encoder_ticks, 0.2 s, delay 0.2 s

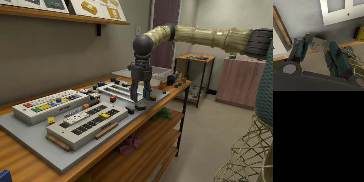R joints 99 62 76 120 91 83 134, 630 -287 858, -1 0 -100, -97 -23 1, 53. Torso joints 567. Base. Camera 841 388 1138, -26 -91 -34, -97 25 5
3176,2757,2911,3410,3084,2993,3570,53,567,0,0,2048

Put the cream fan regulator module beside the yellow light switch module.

3171,2755,2907,3410,3079,2987,3570,53,567,0,0,2048
